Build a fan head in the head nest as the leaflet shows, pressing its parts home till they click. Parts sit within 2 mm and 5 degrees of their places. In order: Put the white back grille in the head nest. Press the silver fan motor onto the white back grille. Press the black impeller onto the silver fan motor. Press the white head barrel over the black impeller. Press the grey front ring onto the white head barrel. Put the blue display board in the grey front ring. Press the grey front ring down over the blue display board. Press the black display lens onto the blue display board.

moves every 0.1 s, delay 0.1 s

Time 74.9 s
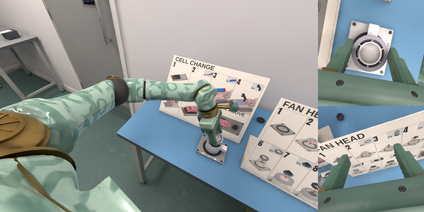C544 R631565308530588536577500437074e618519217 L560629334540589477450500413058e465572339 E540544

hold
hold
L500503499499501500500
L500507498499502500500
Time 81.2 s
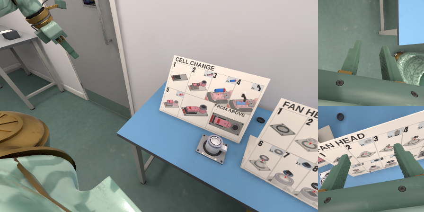C544 R631565308530588536577500437074e618519217 L416566387525594524570500428032e386530305 E540544

B497505494
B495506491
B494508488
B493510485
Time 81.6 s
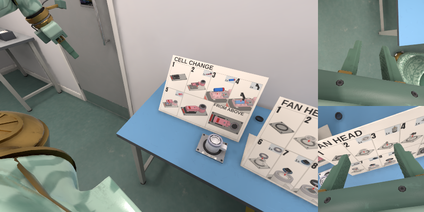C544 R631565309530588536577500437074e618519217 L416566387525594524569500428032e386530305 E540544

B491512483
B489514481
B488516478
B488517475
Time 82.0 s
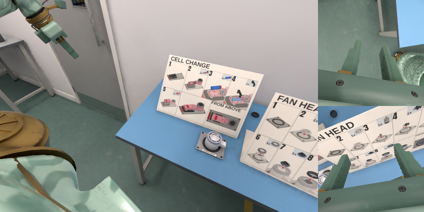C544 R631565308530588536577500437074e619519218 L416566387525594524570500428032e387530304 E540544

B486518473
B485520470
B484522468
B482524466
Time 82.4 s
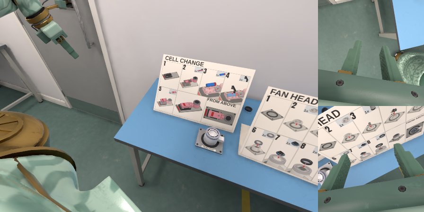C544 R631565309530588536577500437074e618519217 L416566387525594524570500428032e386530305 E540544

B482525465
B481527462
B479529459
B479530458
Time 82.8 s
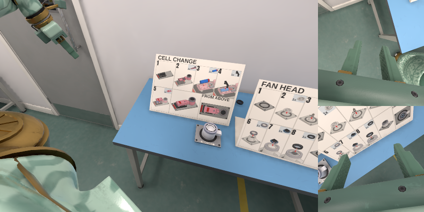C544 R631565308530589536577500437074e618519217 L416566387525594524569500428032e386530305 E540544

B478531457
B477532455
B476533452
B476534451
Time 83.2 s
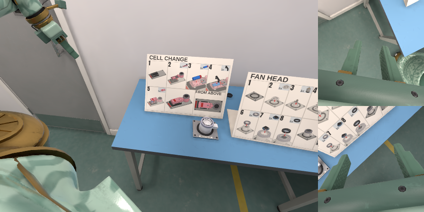C544 R631565308530588536577500437074e620519219 L416566387525594524569500428032e387530303 E540544

B475535450
B474537449
B473538447
B473538447
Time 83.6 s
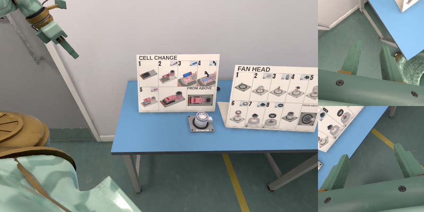C544 R631565309529588536577500437074e620519219 L416566387525594524570500428032e387530303 E540544

B473538446
B473539444
B473540444
B472541443
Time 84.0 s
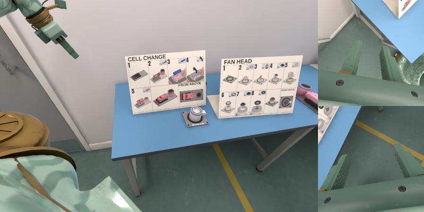C544 R631565309530588536577500437074e621519220 L416566387525594524569500428032e387530302 E540544

B471541443
B471540444
B472540443
B472541442
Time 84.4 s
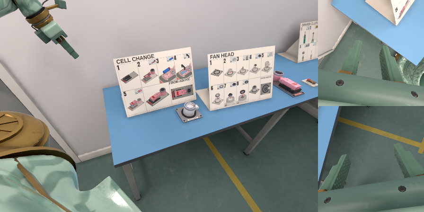C544 R631565309530588536577500437074e621519220 L416566387525594524569500428032e387530303 E540544

L500500500 B471541442
B472540444
B472541444
B472541443
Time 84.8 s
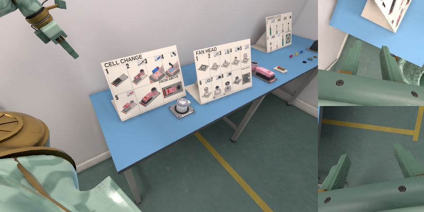C544 R631565309529588536577500437074e618519217 L416566387525594524569500428032e386530305 E540544

B473539445
B472539445
B472539445
B473539446
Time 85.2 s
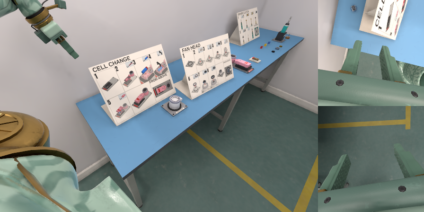C544 R631565308530588536577500437074e621519220 L416566387525594524569500428032e387530302 E540544

B474538447
B475536449
B475535449
B476534452
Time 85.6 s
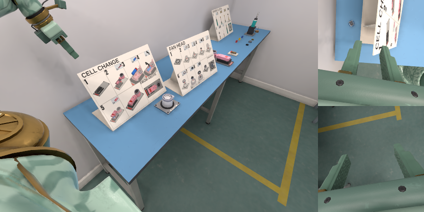C544 R631565308530588536577500437074e620519219 L416566387525594524569500428032e387530302 E540544

B476533453
B476533454
B478532456
B479529459
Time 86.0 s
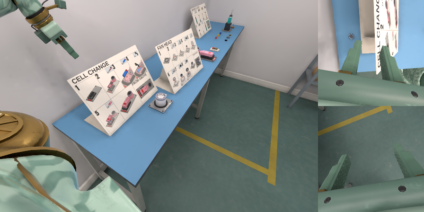C544 R631565309530588536577500437074e619519217 L416566387525594524570500428032e387530305 E540544

B479528459
B481527461
B482526464
B482524466
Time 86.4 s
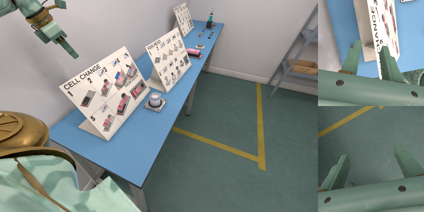C544 R631565309530588536577500437074e620519219 L416566387525594524570500428032e387530303 E540544

B483522468
B485521470
B486519473
B487517476
